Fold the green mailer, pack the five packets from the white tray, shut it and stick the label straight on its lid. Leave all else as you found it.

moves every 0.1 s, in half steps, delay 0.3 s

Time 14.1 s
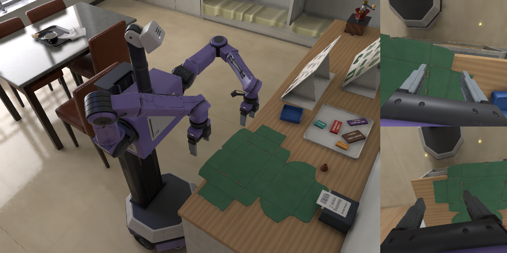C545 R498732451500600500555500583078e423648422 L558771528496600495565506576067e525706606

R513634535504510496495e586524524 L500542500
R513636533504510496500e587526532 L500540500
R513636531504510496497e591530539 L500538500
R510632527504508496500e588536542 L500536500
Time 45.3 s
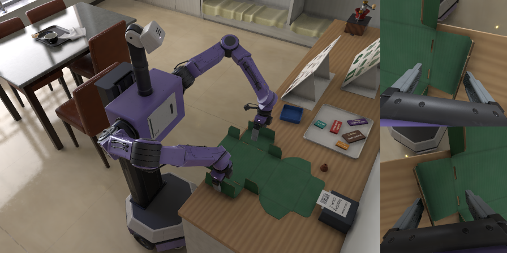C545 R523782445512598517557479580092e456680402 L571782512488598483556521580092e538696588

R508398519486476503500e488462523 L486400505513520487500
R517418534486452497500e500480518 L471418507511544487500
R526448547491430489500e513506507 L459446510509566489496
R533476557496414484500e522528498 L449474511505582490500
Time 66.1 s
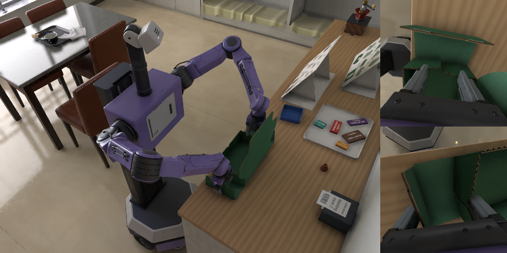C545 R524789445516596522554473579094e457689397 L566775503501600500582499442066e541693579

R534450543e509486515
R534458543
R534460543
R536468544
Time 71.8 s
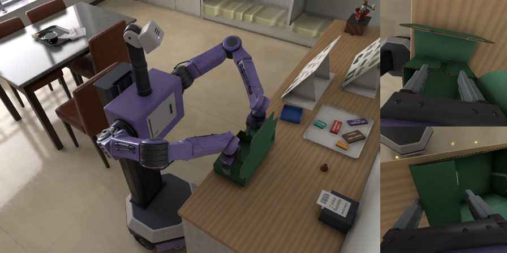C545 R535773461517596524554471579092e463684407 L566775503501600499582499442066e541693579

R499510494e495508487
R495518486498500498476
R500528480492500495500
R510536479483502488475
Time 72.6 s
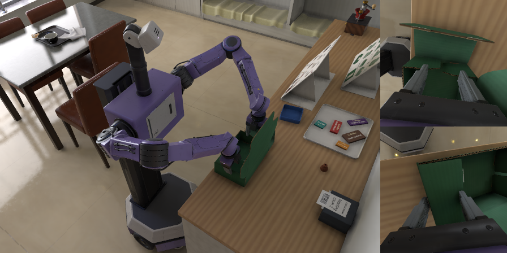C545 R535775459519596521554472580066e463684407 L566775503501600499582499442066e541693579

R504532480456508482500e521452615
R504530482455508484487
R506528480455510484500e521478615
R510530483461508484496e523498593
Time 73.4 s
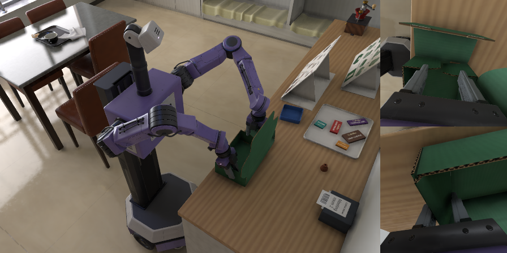C545 R536785454536591480555496583033e470673434 L566775503501600499582499442066e541693579

R497516486498502502490e504512480
R499514488498502502490
R501518490
R501524490e509518487
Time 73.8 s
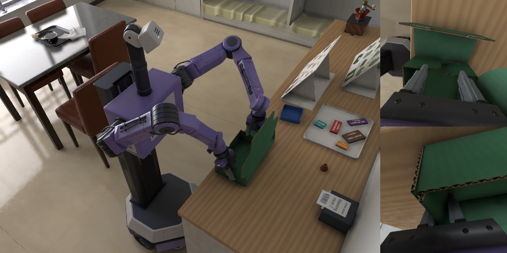C545 R536787452540588474557499583021e471674436 L566775503501600499582499442066e541693579

R501530492e512524481
R501532492500500502495e512528477
R501528492e510524483
R501526492500500502490
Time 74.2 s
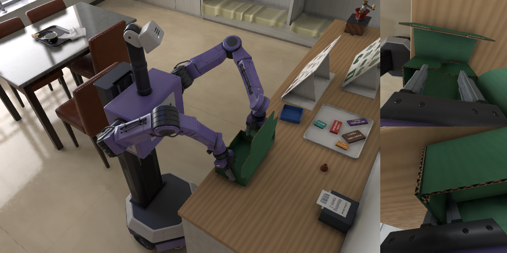C545 R535788452540588473557499582015e471675434 L566775503501600499582499442066e541693579

hold
R503524492500500500493
R503524492500500500494
R503526492500500500494
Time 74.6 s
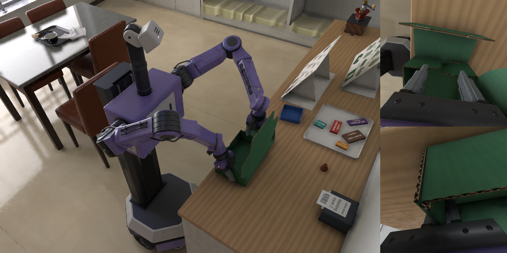C545 R535789452539588473557500582013e472678431 L566775503501600499582499442066e541693579

hold
hold
hold
hold
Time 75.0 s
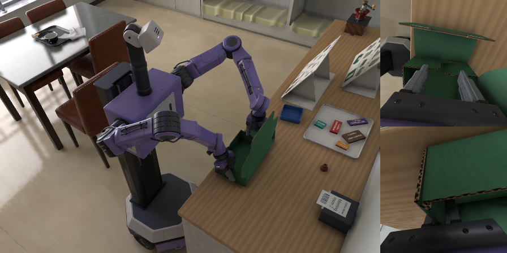C545 R535789452539588473557500582013e472678431 L566775503501600499582499442066e541693579

R503526494500502500508
R503528494 L502524504
R503532494 L502516504
R505536494 L502510504
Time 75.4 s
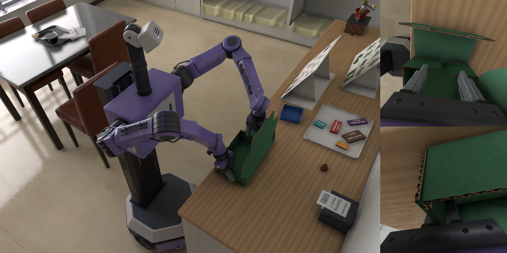C545 R535789452539588473557500582013e472678430 L566775503501600499582499442066e541693579

R505536492 L502508504
R505536492
R505536492496500498500
hold
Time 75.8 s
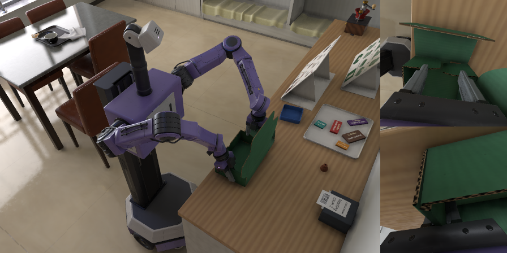C545 R535790452538589474557499582014e472678430 L566775504501600499582499442068e541693579

hold
R507530493
R507520493
R507512493
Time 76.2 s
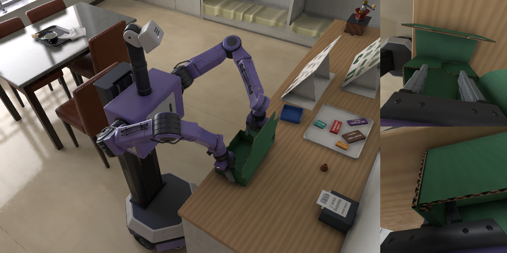C545 R535790452537589475557499582014e472679430 L566775504500600500582500443067e541692579

R507510493
R507508493
hold
hold
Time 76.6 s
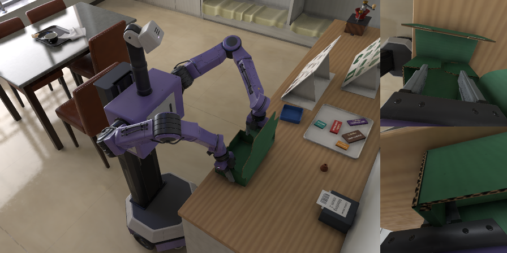C545 R535790452537590475557499582014e472679430 L566775504500600500582500443068e541692579

hold
L504486500
L504462502500496502504
L509444509499474506500
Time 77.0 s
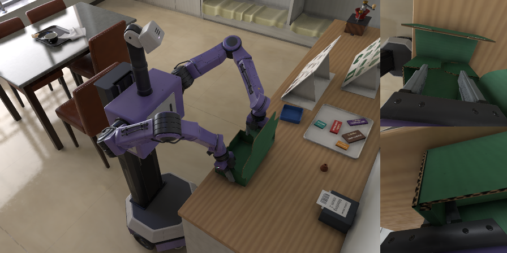C545 R535790452537589475557499582014e472678430 L566775504500600500582500443068e541692579

L512440517499446512507e484484523
L518456526499422516500e486492523
L521472530496406520505
L523486532496400522500
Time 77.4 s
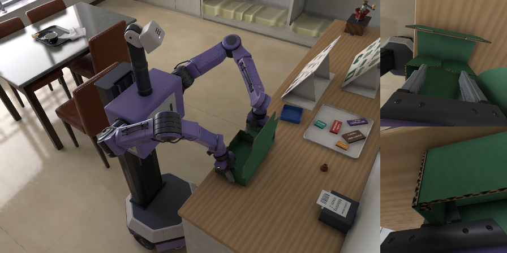C545 R535790452537589474557500582014e472678430 L566771505499600500583500445072e540691580

L523492532496398522504
L523496532498398524500
L525496532498398522504e483508535
L525496532498396522500
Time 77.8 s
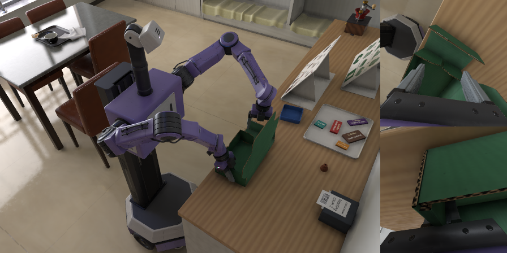C545 R535790452537589474557500582014e472678430 L568765509491600496599508485080e538690584

L525500530496396522504
L523514528496400522500
L524534524496408520500
L517560516499434516500
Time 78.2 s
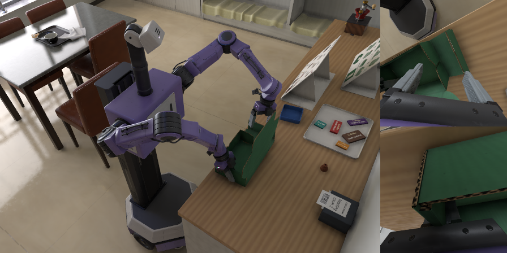C545 R535790452538589474557500582014e472678430 L572764514485598487591519537088e535691589

L509578507e508528505
L504568500e510524499
Le506516501
hold
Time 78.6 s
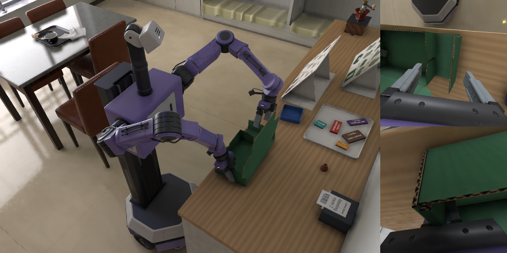C545 R535790452538589474557500582014e472678430 L575767518483596477560529575092e533693593

hold
hold
hold
hold
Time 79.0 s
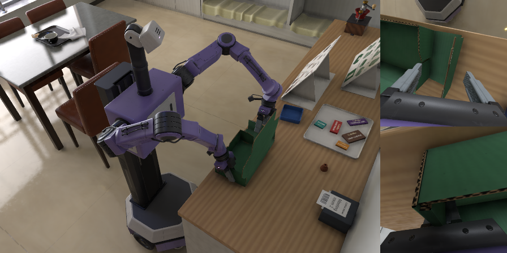C545 R535790452538589474557500582014e472678430 L575775518483595476554530579092e534696593

hold
L504504496
hold
hold
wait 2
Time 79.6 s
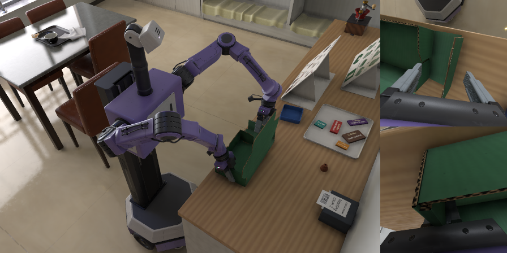C545 R535790452538589474557500582014e472678430 L575775518483596476555530578092e534696593

L488500483500498500500
L477500468502498498500
L473510461507498495500
L481526470513498491500
L493554489517498490500
